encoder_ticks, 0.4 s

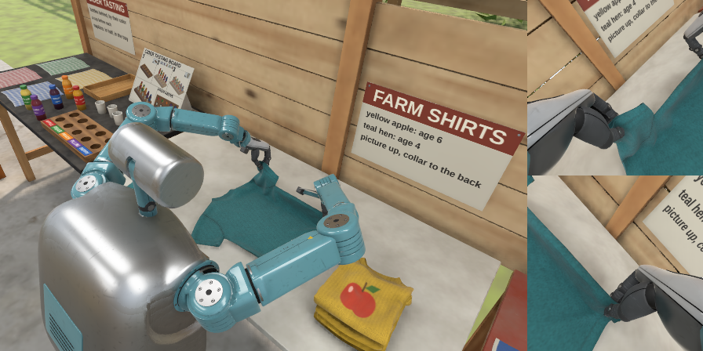R joints 122 27 -120 77 84 -47 49, 691 -162 53, -6 -1 -100, 99 13 -6, 0, tips 14 37 126, 21 49 125, 2 49 126. L joints 124 34 -110 87 79 -48 51, 681 138 125, 5 -12 -99, -98 20 -8, 0, tips 16 -43 122, 21 -56 125, 4 -53 123. Torso joints 167. Base. Camera -156 -577 906, 61 52 -60, 67 -74 4
3432,2352,686,2924,3003,1510,2610,0,14,37,126,21,49,125,2,49,126,3457,2436,800,3034,2949,1506,2633,0,16,-43,122,21,-56,125,4,-53,123,167,0,0,2048

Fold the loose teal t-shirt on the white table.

3458,2390,668,3019,2910,1532,2712,0,18,64,115,19,34,119,5,40,121,3474,2465,799,3104,2920,1492,2665,0,17,-56,116,20,-45,120,4,-51,122,167,0,0,2048
